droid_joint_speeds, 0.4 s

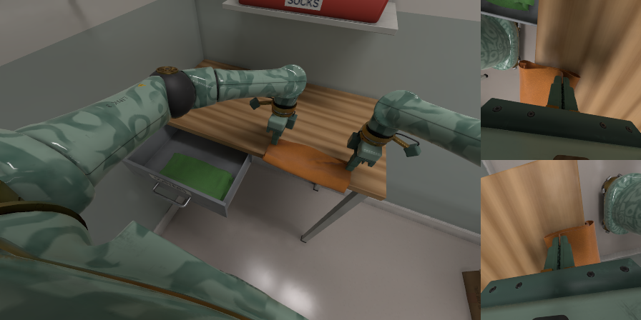R joints 94 18 -103 63 120 -91 -19, 591 -139 828, -5 -1 -100, -100 -1 5, 2. L joints 87 15 -89 60 113 -101 -13, 589 108 829, -6 0 -100, 100 0 -6, 2. Torso joints 277. Base. Head 26 54. Camera 157 32 1302, 52 25 -81, 44 -90 0

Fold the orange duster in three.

[0.02, -0.01, -0.06, -0.02, 0.03, 0.05, -0.03, 0.85, -0.01, 0.02, -0.01, 0.05, -0.01, 0.02, 0.04, 0.86, -0.001, 0.000, 0.000, 0.000, 0.00, 0.00]
